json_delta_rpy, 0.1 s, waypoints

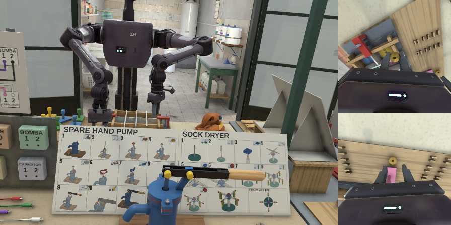R 570 -98 85, 0 -1 -100, 21 -98 0, 41. L 411 177 142, 1 0 -100, 86 -51 1, 25. Base. Camera 1819 78 664, -93 12 -34, 9 99 8

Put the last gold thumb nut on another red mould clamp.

{"right": {"position": {"x": 3.8, "y": 8.9, "z": -16.4}, "rotation": {"roll": -0.1, "pitch": -0.3, "yaw": 2.8}}, "left": {"position": {"x": -32.9, "y": 23.6, "z": 10.8}, "rotation": {"roll": 0.0, "pitch": 0.4, "yaw": 44.7}, "grip": 0.01}, "base": {"forward": -0.1, "left": 0.2, "turn_left": 0.0}}
